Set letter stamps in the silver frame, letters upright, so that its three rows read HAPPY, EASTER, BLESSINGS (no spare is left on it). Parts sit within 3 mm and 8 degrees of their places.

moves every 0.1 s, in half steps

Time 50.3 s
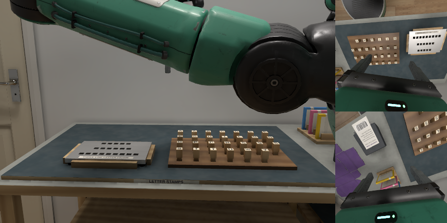C513 R622522455500600500405500531110e696479399 L515516437499600500405499530110e448474375

R503498497 L501498496
B500495500
B500483500
L505496497 B500468500
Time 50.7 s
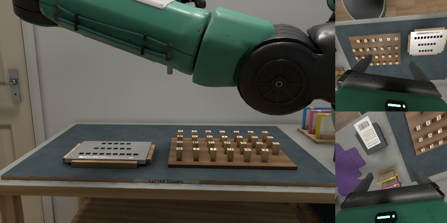C513 R626522454500600499405501531110e699479398 L518517436500600499405500530110e450474374

B500455500
B500447500
B500446500
B500451500
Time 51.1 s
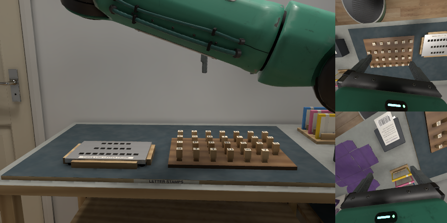C513 R650522446499600500405499531110e720479391 L542515429499600500405499530110e471473368

B500461500
B500474500
R496498499
hold
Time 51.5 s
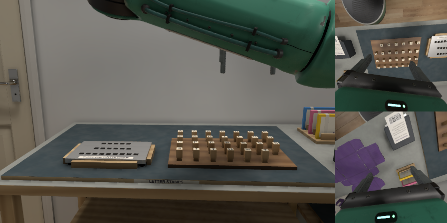C513 R658522443499600500405499531110e730479388 L550515426499600500405499530110e482474364

hold
hold
hold
R507498495 L505496497500496500460
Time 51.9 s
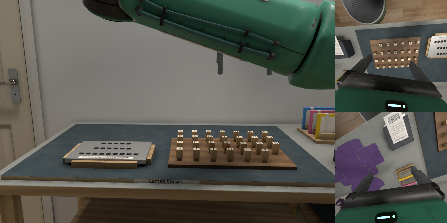C513 R657522444500600499405500531110e730479388 L549516426499600499405499530110e482474364

L497508503500474500460
L489520514500452500460
L484534526500442500460
L481546536500440500465
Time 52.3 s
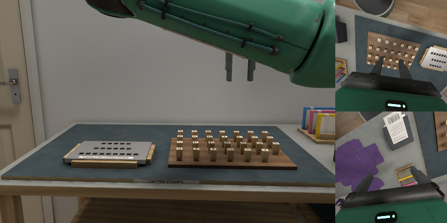C513 R656522444500600499405500531110e730479388 L546522431500600499400500495033e482473364

L477554541500440500500
L476558542502440501500
L475560544502440501500
L475560544501440498500
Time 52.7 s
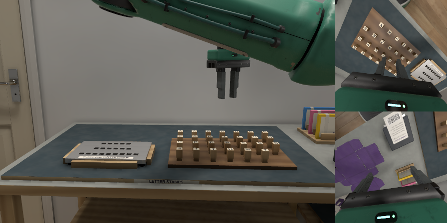C513 R656522444500600499405500531110e730479388 L541535441499600499412499452029e484472368

L477560541501442498500
L479562539502442501500
L478564537502440501500
L480564535502440501500
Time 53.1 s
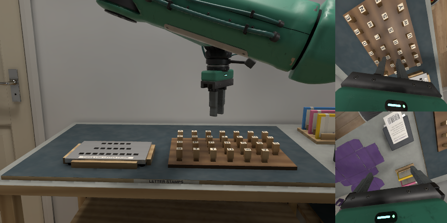C513 R656522444500600499405500531110e730479388 L536550450500600499442499418029e485474374

L484560526501440498500
L489552520501440498500
L494538511502440501500
L499524502502444501500
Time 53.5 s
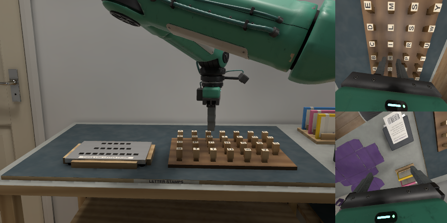C513 R656522444500600499405500531110e730479388 L533560454499600500484499401029e487475379

L501510498501466498500
hold
hold
L501496496
hold
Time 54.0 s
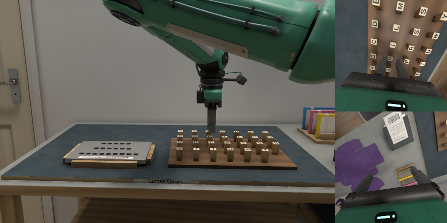C513 R656522444500600499405500531110e730479388 L533561454500600500493500400029e487475379

L501498496
L498506499
L499514502
L499524502
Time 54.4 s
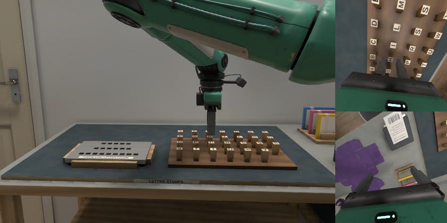C513 R656522444500600499405500531110e730479388 L533564455500600500493500400029e487475380

L500530497
L501530496500498503500
L500524497
L500514497500500500500
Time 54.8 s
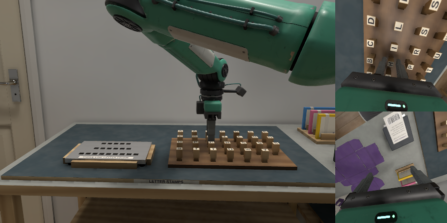C513 R656522444500600499405500531110e730479388 L533571455499600500494500400029e488477382

hold
L501498498
L503498497500500500471
hold
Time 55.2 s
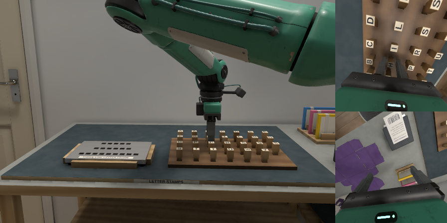C513 R656522444500600499405500531110e730479388 L533571455500600500494499400018e488477383

hold
hold
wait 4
L499494494
hold
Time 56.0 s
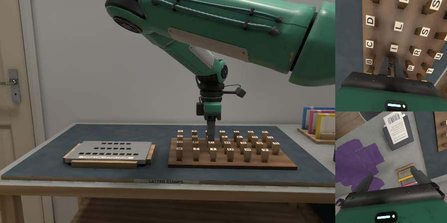C513 R656522444500600499405500531110e730479388 L533571455500600500493500400016e488478382

hold
hold
L501478496
L498456496
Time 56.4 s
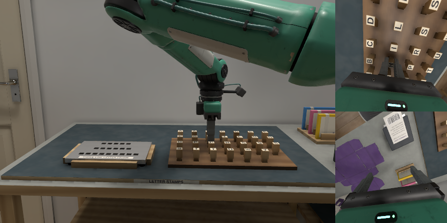C513 R656522444500600499405500531110e730479388 L533569455500600500493500400016e488477382

L481434495
L461426497e491484467
L433444497e487490462
L412468498e486498463
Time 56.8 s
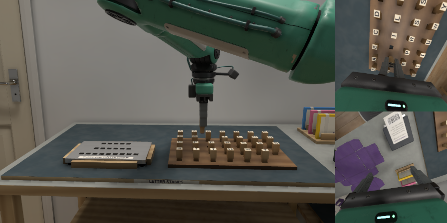C513 R656522444500600499405500531110e730479388 L525556454500600500494500400016e485475374

L400486500e488500470
L398494500e492496475
L399498498
L399498498
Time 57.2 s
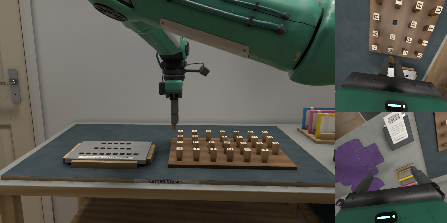C513 R656522444500600499405500531110e730479388 L503555455501600499494499400016e483474367

L399498498
L399498498502500501500
L399498498
L399498498
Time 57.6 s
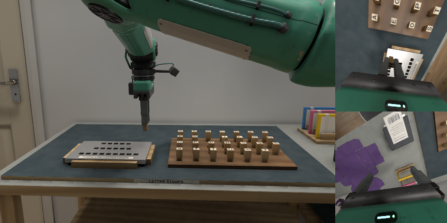C513 R656522444500600499405500531110e730479388 L480555455501600500494500400016e482475365

L399498498
L400498500500500503500
L406508499e497534520
L417518498
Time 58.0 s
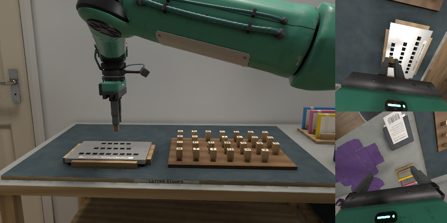C513 R656522444500600499405500531110e730479388 L458555455500600500494500400016e480481366

L446526497
L474526497
L495516496
hold
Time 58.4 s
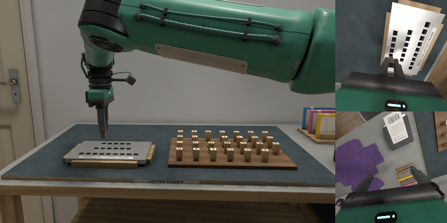C513 R656522444500600499405500531110e730479388 L450561455500600500494500400016e480486368

L503496497
hold
L503500497
L503514497
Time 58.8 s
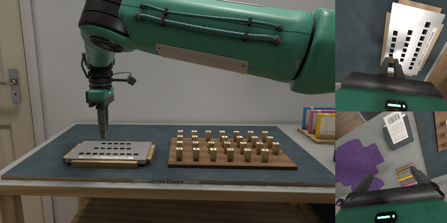C513 R656522444500600499405500531110e730479388 L451561455500600500494500400016e480486369

L503526497501500498500
L500530497
L500526497
L503522497
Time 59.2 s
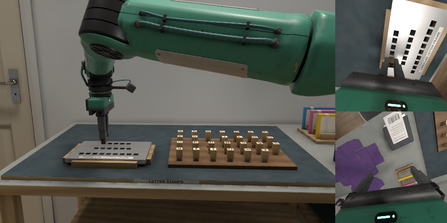C513 R656522444500600499405500531110e730479388 L450567455500600500494500400016e479489369

L503516497
L503508497
hold
hold
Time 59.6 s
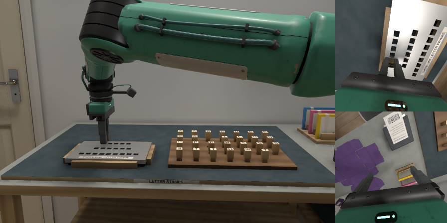C513 R656522444500600499405500531110e730479388 L450570456500600500494500400016e479491370

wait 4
L504494495
hold
hold
hold
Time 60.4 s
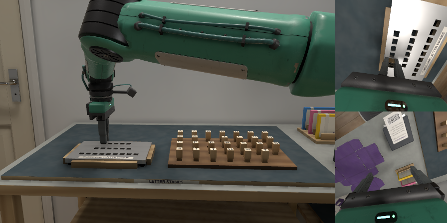C513 R656522444500600499405500531110e730479388 L450570455500600500494500400016e479490370

L503496497500500500513
hold
hold
hold
L503486497
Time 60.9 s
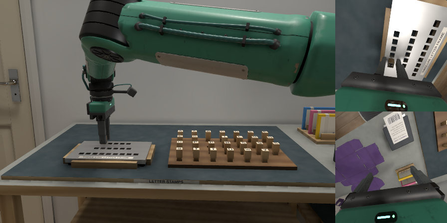C513 R656522444500600499405500531110e730479388 L451570456500600500494500400029e479490370

L505464497
L527452501
L564456510
L593470518e503490505
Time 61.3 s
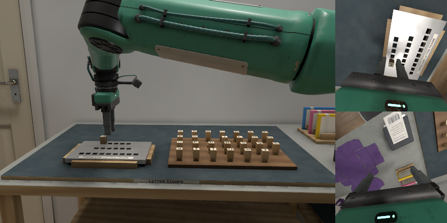C513 R656522444500600499405500531110e730479388 L457562457500600500494500400029e480486368

L606486524e504500511
L609494524
L609496524
L603496521e501538524
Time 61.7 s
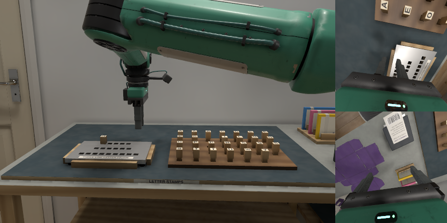C513 R656522444500600499405500531110e730479388 L480560463499600500494500400029e480487371

L593496518
L586496515
L587500516
L592504517
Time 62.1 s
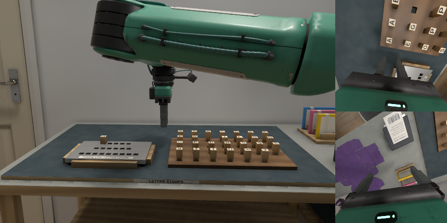C513 R656522444500600499405500531110e730479388 L500561468499600500494500400029e482490377

L577508513
L551510507
L523506503
L506500499500500497500
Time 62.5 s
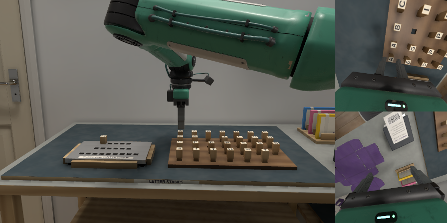C513 R656522444500600499405500531110e730479388 L511563470499600500493500400029e487484383

hold
L501496496
L503498497
L501512496
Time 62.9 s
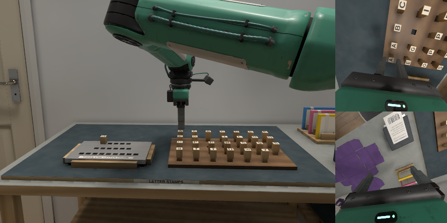C513 R656522444500600499405500531110e730479388 L512563470500600500494500400029e487484383

L501526496
L499530494502500501500
L500524497
L501516496
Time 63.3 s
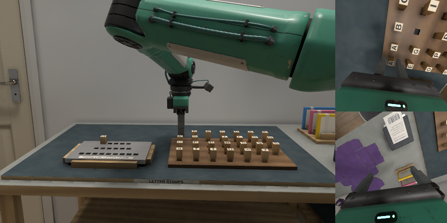C513 R656522444500600499405500531110e730479388 L511570470500600500493500400029e487485384

L503506497
hold
hold
L500496497500500500471
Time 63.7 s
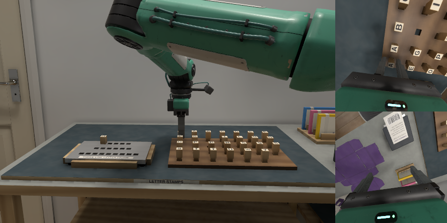C513 R656522444500600499405500531110e730479388 L511571470500600500493500400029e487485385

hold
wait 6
L501498496
hold
hold
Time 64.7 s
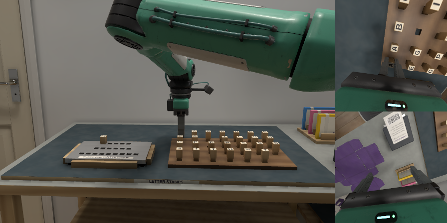C513 R656522444500600499405500531110e730479388 L511571470500600500493500400016e487485385

L500480497
L497458495
L483436492
L464426487
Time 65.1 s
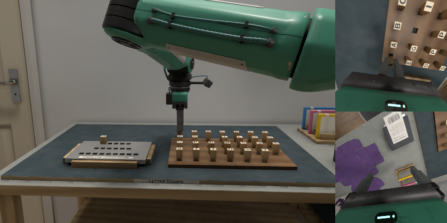C513 R656522444500600499405500531110e730479388 L510563470500600500494500400016e485485382

L441444481
L425468476e479530465
L413488474e487506469
L406494471e491486470
